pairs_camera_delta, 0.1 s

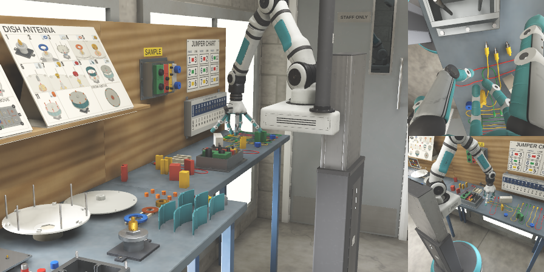R 147 -19 2371, -2 99 16, -9 -16 98, 25, tips 0 -20 146, 111 -36 131, 12 17 147, -12 16 147, -112 -37 129. Base. Camera 540, 0 -98 -19

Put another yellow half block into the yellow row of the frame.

position x=+19 y=-7 z=+48 rotation rx=+1.5 ry=-7.8 rz=-1.6 grip=+1 thumb thumb_x=+0 thumb_y=+0 thumb_z=+0 index index_x=+2 index_y=+0 index_z=-2 middle middle_x=+0 middle_y=+0 middle_z=+0 ring ring_x=+0 ring_y=+0 ring_z=+0 little little_x=+0 little_y=+0 little_z=+1 | base forward=+0 left=+0 turn_left=+0.0
